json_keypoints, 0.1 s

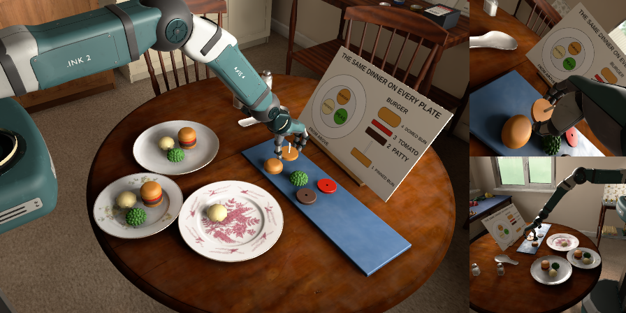R 754 24 68, 1 0 -100, 100 1 1, 49, tips 15 14 124, 24 78 125, 6 78 125. Base. Camera 115 -616 817, 43 62 -65, 82 -57 0
{"arm": {"points": [752.9, 24.0, 188.0, 719.2, 23.5, 67.7, 788.6, 24.4, 68.3], "thumb": [15.2, 13.6, 124.3], "index": [23.5, 77.9, 125.4], "middle": [5.7, 78.1, 125.2]}, "base": [0.0, 0.0, 0.000]}

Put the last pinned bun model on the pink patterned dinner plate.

{"arm": {"points": [709.1, 8.8, 197.9, 681.7, 8.9, 77.9, 736.5, 8.5, 77.9], "thumb": [16.0, 28.6, 122.6], "index": [22.7, 70.3, 124.5], "middle": [5.7, 69.4, 123.2]}, "base": [0.1, 0.0, 0.000]}
